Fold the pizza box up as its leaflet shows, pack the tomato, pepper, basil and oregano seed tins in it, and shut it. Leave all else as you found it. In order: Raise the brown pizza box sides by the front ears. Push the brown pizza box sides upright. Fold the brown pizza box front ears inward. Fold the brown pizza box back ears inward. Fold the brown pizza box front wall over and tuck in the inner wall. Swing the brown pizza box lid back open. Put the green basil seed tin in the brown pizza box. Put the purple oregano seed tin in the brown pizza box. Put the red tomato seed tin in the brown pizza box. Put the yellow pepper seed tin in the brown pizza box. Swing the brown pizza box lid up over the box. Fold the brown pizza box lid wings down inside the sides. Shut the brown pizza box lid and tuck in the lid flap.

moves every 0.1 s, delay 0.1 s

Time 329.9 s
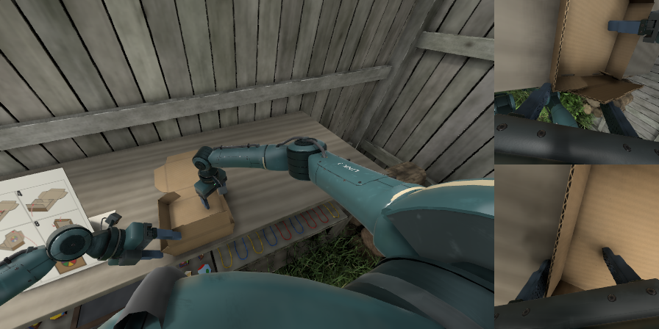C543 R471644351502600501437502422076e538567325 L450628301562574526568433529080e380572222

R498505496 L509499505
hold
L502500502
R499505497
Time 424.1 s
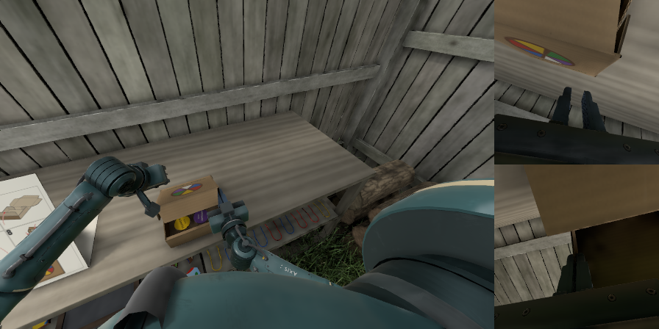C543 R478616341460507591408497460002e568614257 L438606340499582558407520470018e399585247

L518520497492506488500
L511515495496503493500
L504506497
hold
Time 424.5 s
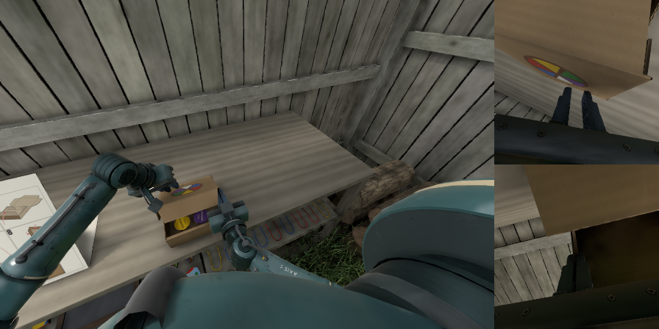C543 R478615341460506591408497460002e568614257 L444611340516586549409531474018e403587250

hold
R500500500500500501516 L500500500
hold
hold
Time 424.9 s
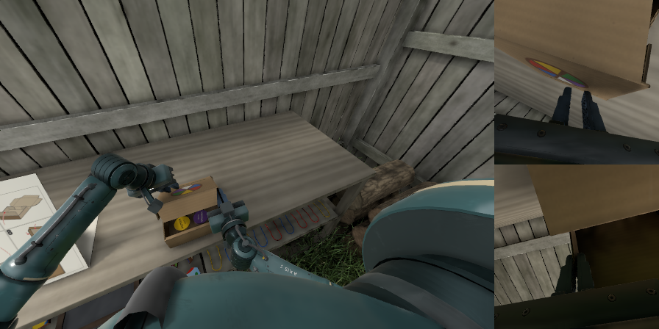C543 R478615341460506591408497460009e568614257 L444612340516586549409531474018e403587249

hold
hold
Re506498514
Re512495528
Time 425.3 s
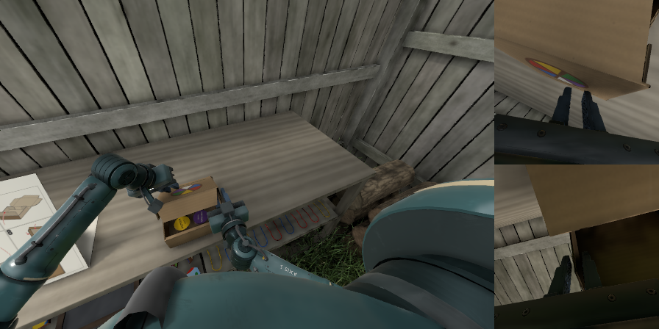C543 R478616341460506591408496460018e568614257 L444612340516586549409531474018e403587249

R501500501e513493535
Re511492535
R500499501e509491534
R503499495e509491524 L500501499
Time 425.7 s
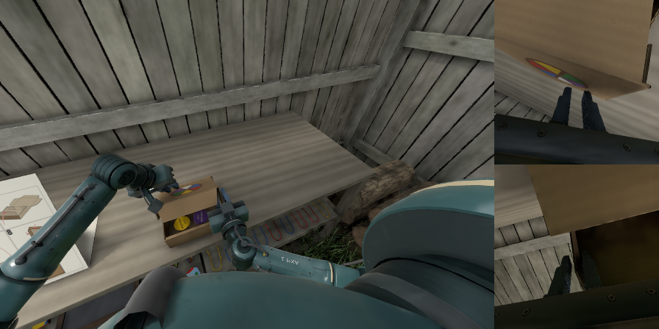C543 R478615340460506591408496460018e573611270 L444612340516586549409531474018e403587249

R508500484e512494505 L499504497
R512501474e515498490 L499505496
R514501469e516499485 L499503497
R513499468497499498500
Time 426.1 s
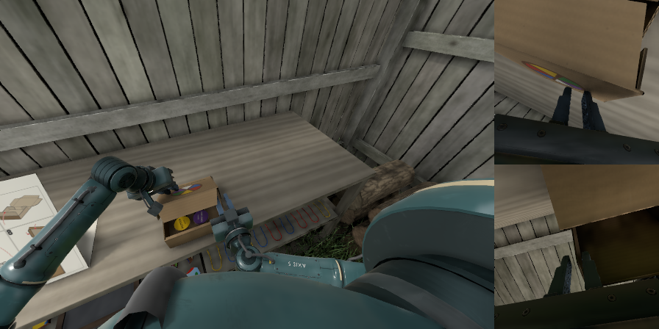C543 R482616333460506591408496460018e578609274 L444613339515586549409531474018e402587248

R510496463489497495500 L500501500500501500500
R505494463480496493500
R498494471473495490500 L500501500500500500500
R491494481470494489500
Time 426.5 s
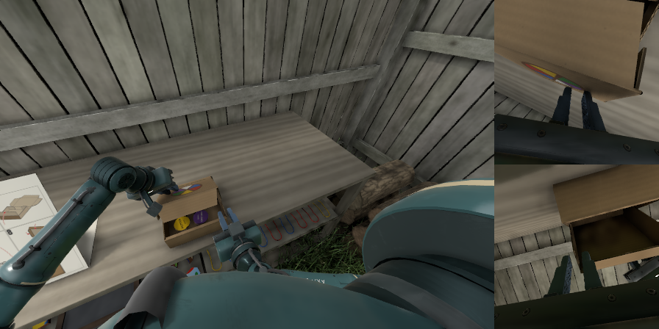C543 R485614318457528586410495457018e584608267 L444613339516586549408531475018e402588248

R485493488469493489500 L501503499
R481493494470493489500 L501504498
R476493503474494490500 L501505497
R477497509481495493500 L501505497
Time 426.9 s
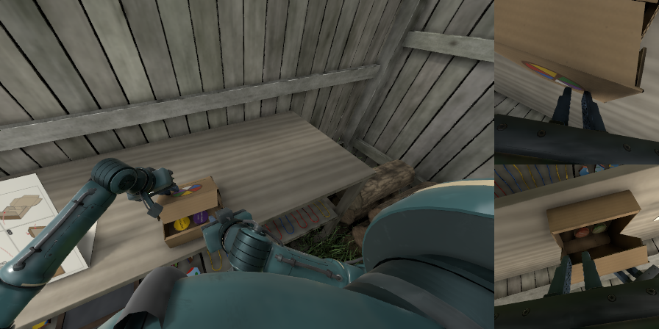C543 R479611314457566561414489451018e571612271 L444614338516586549408531475018e402588247

R486506510490498497500 L501505497
R494514509 L501505497
R497516507 L501505497
R498515506500500500500 L501506497
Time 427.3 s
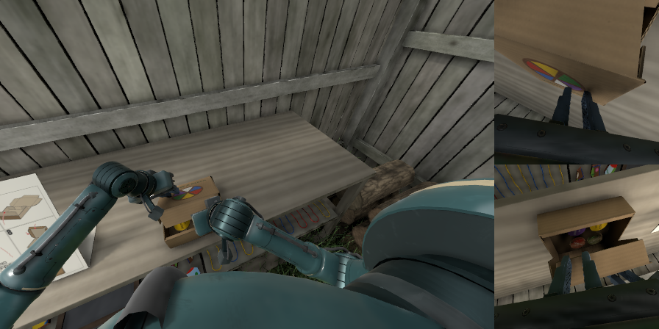C543 R474614318459576551414487450018e559612277 L444615337516586549408531475018e402589246

R498513504 L501506497
R499511504 L502506497
R499511503 L502506497
R499510502e505499501 L502506497
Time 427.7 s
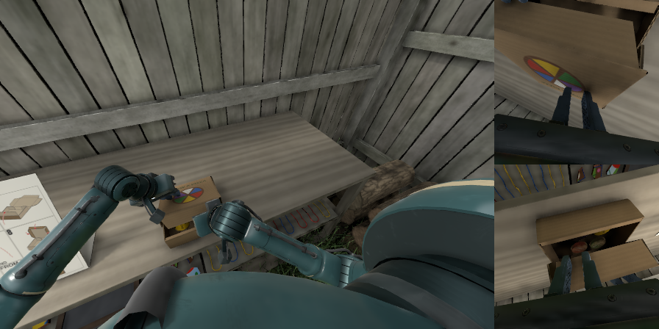C543 R473619320458576551414486450018e561612276 L445617336516586549408531475018e402589245

R499510501 L501507497
R499510501 L501507497
R499508501 L501507497
R500506501 L501506497
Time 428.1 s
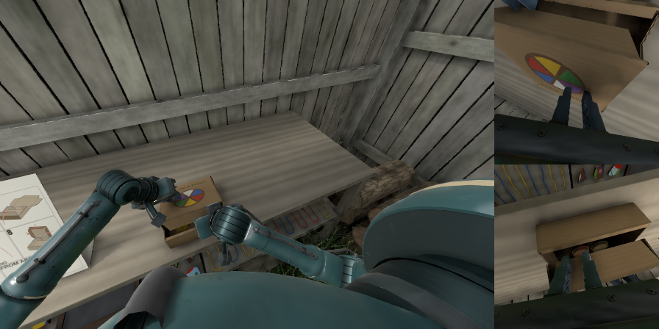C543 R473624320459576551414486450018e562612276 L445619335516586549408531475018e402590244

R500503500 L501506497
R501501499 L501507497
R501500498 L501507498
R503499494 L501506498
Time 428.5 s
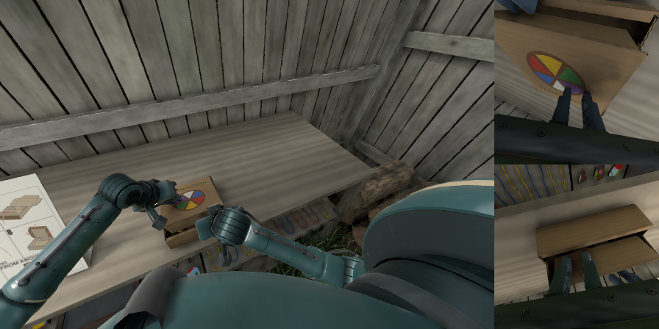C543 R473625320458575551414486450018e563612275 L445621334516586549408531475018e403591243

R505496488 L501507498
R507493484 L501509498
R508492482 L501509498
R507491483 L501510498
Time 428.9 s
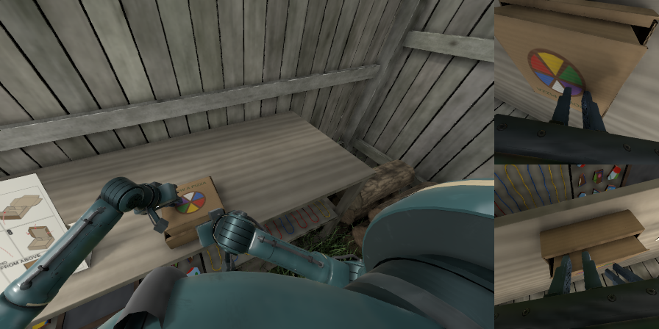C543 R475623315458575551414486450018e565612273 L446624334516586549408531475018e403592242

R507491485 L501510499
R505490488 L501510499
R504490491 L501510499
R502490494 L501508499
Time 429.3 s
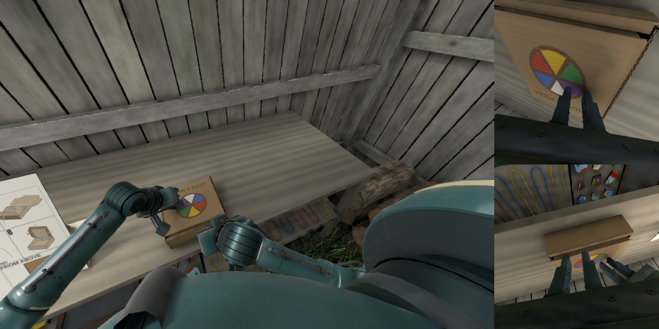C543 R478619309458575551414486450018e566613270 L446627333516586549408531475018e403593241

R501492497 L501505499
R500492498 L501500500
R500490498 L500492500
R501491498 L500487501
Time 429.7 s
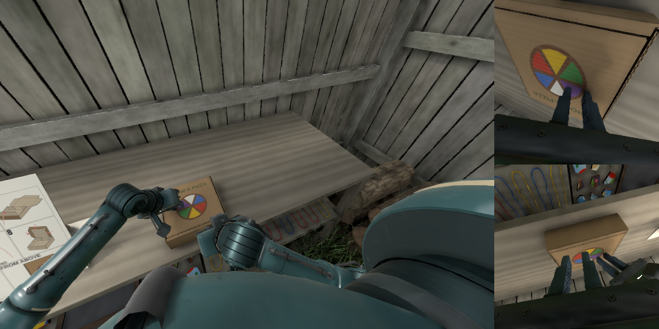C543 R478615307458575551414486450018e565613270 L446628333516586549408531475018e404593240

R501495499
L500496501
L500499501
hold
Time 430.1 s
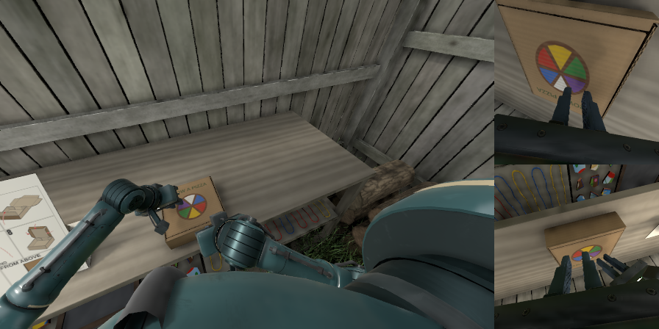C543 R479613307458575551414486450018e564613270 L446624333516586549408531475018e403593241

hold
hold
R500499501
hold
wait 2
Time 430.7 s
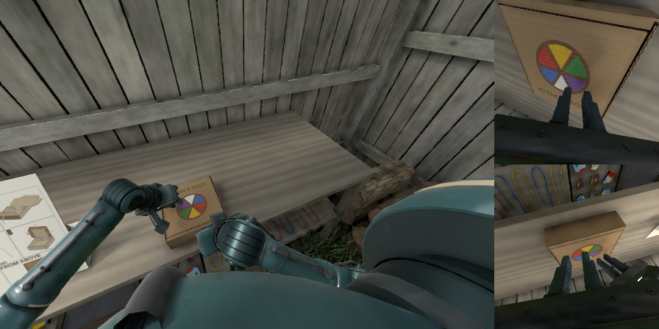C543 R479613307458575551414487450018e564613270 L446624334516586549408531475018e403593242

R503488506498498501540e500498511 L496486496500500500540e492493500
R508477515496496503540 L490473491500500500540
R515478528494494505540 L481468484500499500540
R521486538493494505540 L473472476500499500540
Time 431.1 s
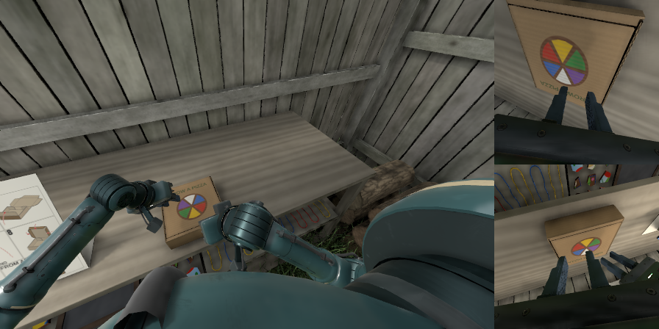C543 R481607311454576546417482447034e564612274 L443617331516586549408531475034e400590241

R525494543494495505500 L467478471
R525499544496496504500 L465483470
R523504540498497502500 L467488472
R520505535499499501500 L472492476
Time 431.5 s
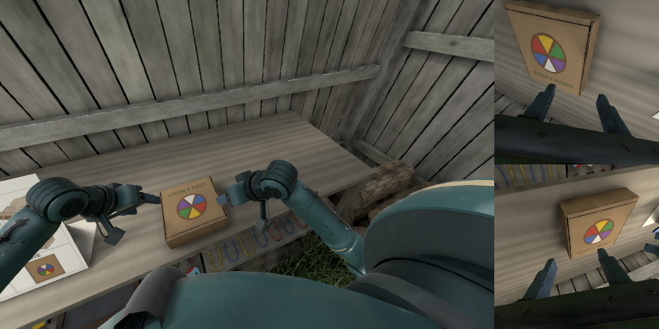C543 R491605329447576537422473443069e574608281 L429608319515586549409531474069e390585230

R512503520 L483496486
R505501507500500500500
hold
hold
